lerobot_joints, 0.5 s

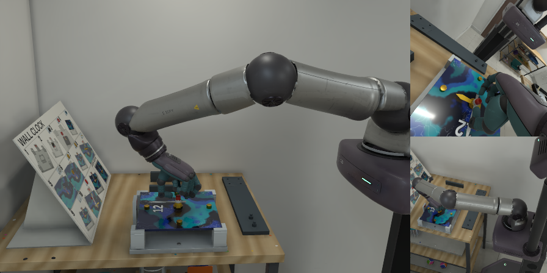R joints -16 79 -55 58 -136 -102 -26, 552 -84 921, 0 0 -100, -100 9 0, 16, tips 17 24 106, 18 67 108, 6 43 67, -10 40 59, -21 39 54. Torso joints 775. Base. Camera 599 789 1352, -12 -95 -28, -99 11 4
{"j1.pos": -15.9, "j2.pos": 78.6, "j3.pos": -55.0, "j4.pos": 57.9, "j5.pos": -136.4, "j6.pos": -101.5, "j7.pos": -25.8, "grip.pos": 17, "thumb_x.pos": 17.0, "thumb_y.pos": 24.5, "thumb_z.pos": 106.4, "index_x.pos": 17.9, "index_y.pos": 67.2, "index_z.pos": 108.3, "middle_x.pos": 6.5, "middle_y.pos": 43.5, "middle_z.pos": 67.1, "ring_x.pos": -9.7, "ring_y.pos": 39.7, "ring_z.pos": 59.3, "little_x.pos": -21.3, "little_y.pos": 39.1, "little_z.pos": 53.9, "t1.pos": 774.7, "forward.pos": 0.0, "left.pos": 0.0, "turn_left.pos": 0.0}

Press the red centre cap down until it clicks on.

{"j1.pos": -26.1, "j2.pos": 66.1, "j3.pos": -59.5, "j4.pos": 74.3, "j5.pos": -141.3, "j6.pos": -102.6, "j7.pos": -29.4, "grip.pos": 27, "thumb_x.pos": 15.5, "thumb_y.pos": 18.7, "thumb_z.pos": 106.0, "index_x.pos": 16.4, "index_y.pos": 75.8, "index_z.pos": 107.6, "middle_x.pos": 6.5, "middle_y.pos": 43.4, "middle_z.pos": 73.7, "ring_x.pos": -9.7, "ring_y.pos": 39.9, "ring_z.pos": 64.8, "little_x.pos": -21.2, "little_y.pos": 39.3, "little_z.pos": 59.1, "t1.pos": 774.6, "forward.pos": 0.1, "left.pos": 0.1, "turn_left.pos": 0.0}
